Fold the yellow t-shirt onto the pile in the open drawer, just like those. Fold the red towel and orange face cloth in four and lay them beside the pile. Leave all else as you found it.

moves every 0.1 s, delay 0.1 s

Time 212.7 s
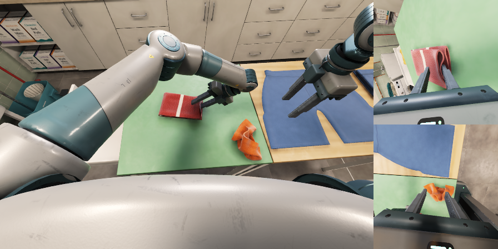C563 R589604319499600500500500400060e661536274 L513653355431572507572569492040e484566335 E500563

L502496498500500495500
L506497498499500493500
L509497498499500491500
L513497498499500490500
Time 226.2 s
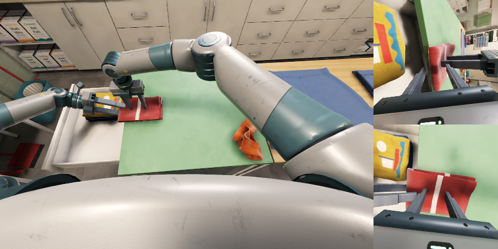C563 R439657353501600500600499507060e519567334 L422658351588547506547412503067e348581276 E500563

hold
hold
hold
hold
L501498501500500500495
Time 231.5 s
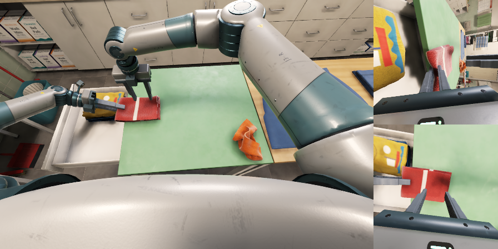C563 R456634353500600501600500508060e543550343 L422657352588547506547412503014e349581277 E500563

R561481497
R559483497499502499500
R556485496499505499500
R554486495499507499500
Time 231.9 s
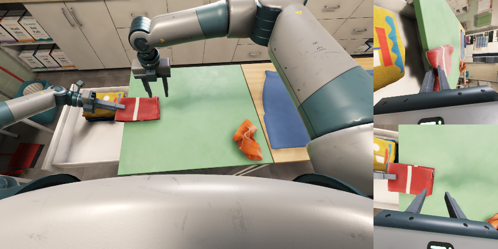C563 R476628352500600501600500506060e562546345 L422657352588547506547412503014e348581277 E500563

R554487494500509500500
R553488494500509500500e551490495
R553489493499509500500e549489493
R551489493499509499500
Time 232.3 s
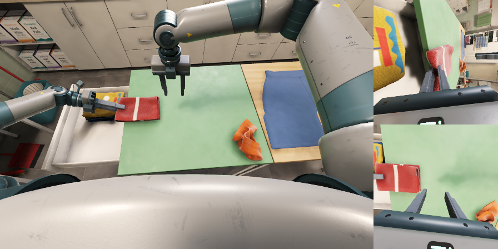C563 R493624350499600501600501497060e579542344 L422657352588547506547412503014e348581277 E500563

R549490492499509499500
R547491491500508500500
R546493491500508500500
R544494492500507500500
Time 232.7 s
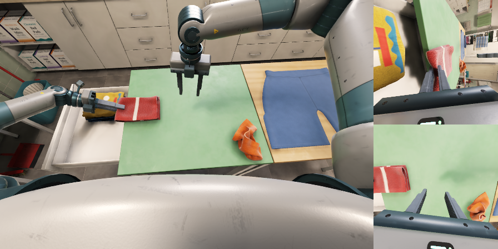C563 R509621348500600501599500487060e595539340 L421657352588547506547412503014e348581277 E500563

R542495492499507499500
R539496492499506499500
R536496493499506500500
R532497493500505500500
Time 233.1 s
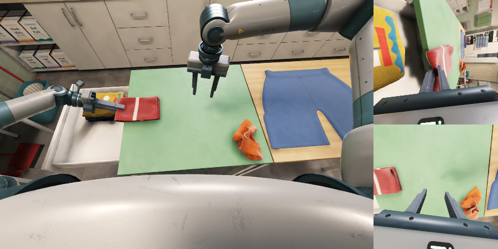C563 R522620346500600500598500479060e607539335 L421657352588547506547412503014e348581277 E500563

R528498494500505500500
R520499495
hold
hold
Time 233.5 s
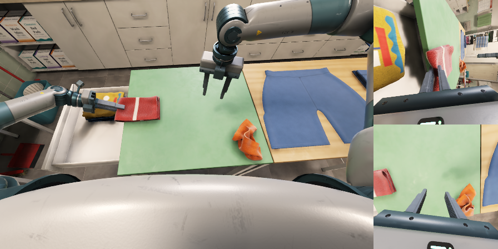C563 R530619344500600500597500474060e614539332 L421657352588547506547412503014e348581277 E500563

hold
hold
L501495499500500502500
L501492499500500504500
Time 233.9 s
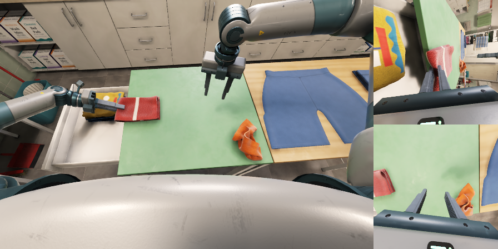C563 R531619344500600500597500474060e614539331 L421657352588547505547412503014e348581277 E500563

L501488499500500506500
L501487499500500507500
L501485499500500507500
L501484499500500507500
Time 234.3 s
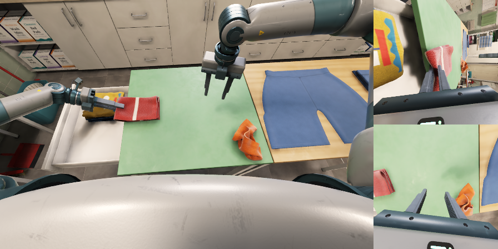C563 R531619344500600500597500474060e614539332 L421654352585552505552415503014e346576276 E500563

L501483499500500508500
L502483499499500508500
L502482499499500509500
L501480499499500509500
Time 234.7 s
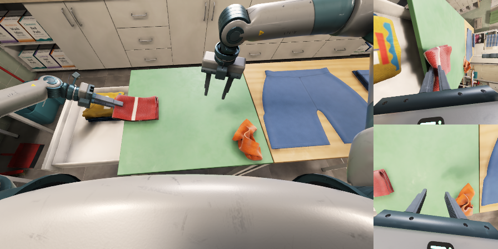C563 R531619344500600500597500474060e614539332 L422649352580560505560420504014e344571275 E500563

L501479499500500510500
L501479499499500510500
L502478499500501512500
L502477498499503514500
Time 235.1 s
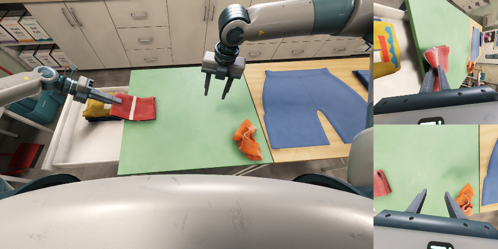C563 R531619344500600500597500474060e614539332 L422643352573568505568427504014e343565275 E500563

L502475498500504516500
L502474498500505517500
L502473498500505518500
L502472497500506518500
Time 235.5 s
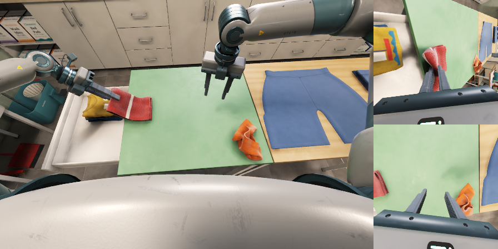C563 R531619344500600500597500474060e614539332 L422635352560580502580440501014e343560278 E500563

L501471497500506519500
L500470497500506519500e508483522
L499471497500505520500e510481525
Re500497500 L498472497500506519500
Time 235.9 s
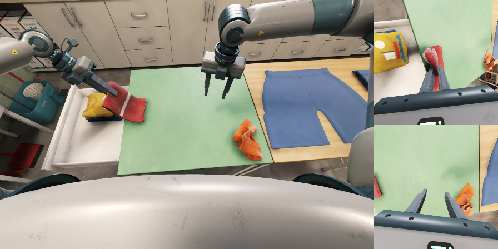C563 R531619344500600500597500474060e614539332 L422626351542591499591458495014e345554284 E500563

L496472495501510518500
L495472493502514515500
L492471490503518513500
L489472487503520512500
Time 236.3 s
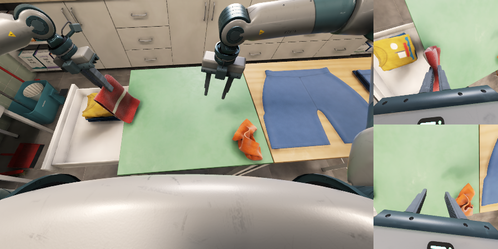C563 R531619344500600500597500474060e614538331 L420617350523597497596477484014e348549289 E500563

L486474484503521511500
L485477481503522511500
L485483479503522509500
L486488478502523507500
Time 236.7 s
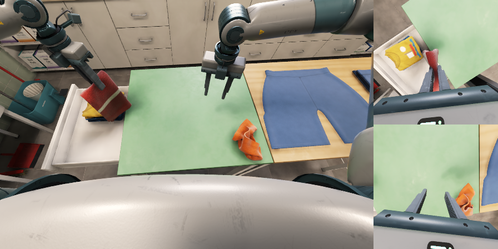C563 R531619344500600500597500474060e614538331 L416609345510600497591490460014e347545288 E500563

L487494476500523504504
L487497473499523501500
L486499469498522499504
L486500466497522498500
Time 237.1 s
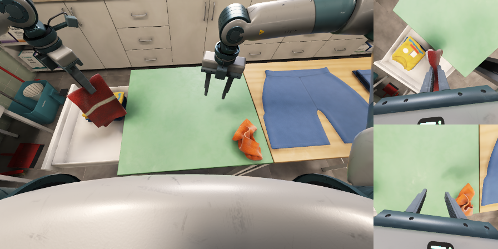C563 R531619344500600500597500474060e614538331 L411607337504600496578494438012e344545282 E500563

L486500464497522498500
L486500463497523498504
L488500463497522498500e491499472
L490501463497522498500e491499473
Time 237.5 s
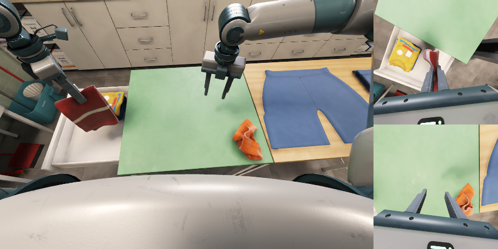C563 R531619344500600500597500474060e614538332 L406607326505600492560491420011e340546272 E500563

L492501464497521498500e494498476
L495501465497521498500
L497501467496518498500
L499501469495515498500
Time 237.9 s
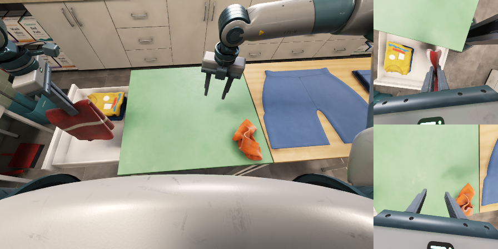C563 R531620344500600500597500474060e614538332 L403608315505599488539487409010e338546263 E500563

L500502470494511499500
L501502470494509499500
L501503471494508499500
L501503472494508499500
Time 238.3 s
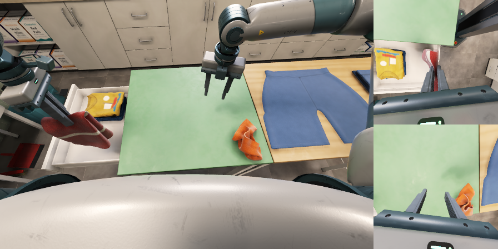C563 R531620344500600500597500474060e614538332 L403609305505598482527481405010e337546259 E500563

L501504474494507499500
L501504475494507499500
L501504476495507499500
L501504476495507499500
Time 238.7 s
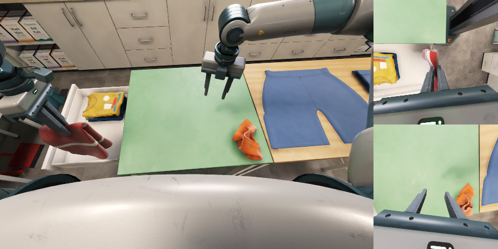C563 R531620344500600500597500474060e614538332 L403611297504597475519475405010e336547257 E500563

L501504477495506499500
L501504479495506499500
L501504481496505499500
L501504481496505499500
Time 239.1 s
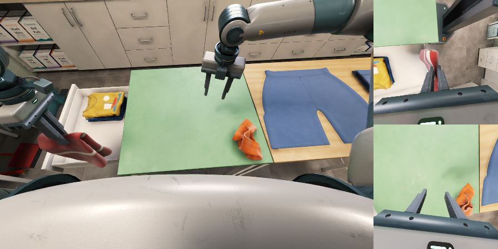C563 R531619344500600500597500474060e614538332 L403613290503595470512470405010e336547254 E500563

L501504482496505499500
L501503484497504499500
L501502489498503499500
hold
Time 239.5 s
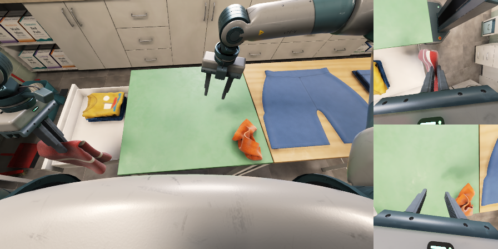C563 R531620344500600500597500474060e614538332 L402614284503594466507466406010e336548252 E500563

hold
hold
hold
hold
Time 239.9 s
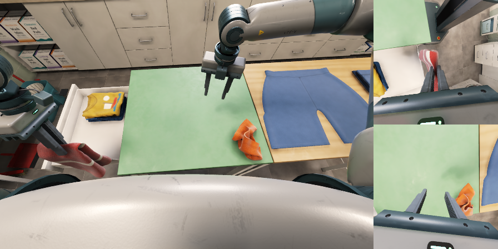C563 R531620344500600500597500474060e614538332 L402615284503594466506466406010e336548252 E500563

hold
hold
hold
hold
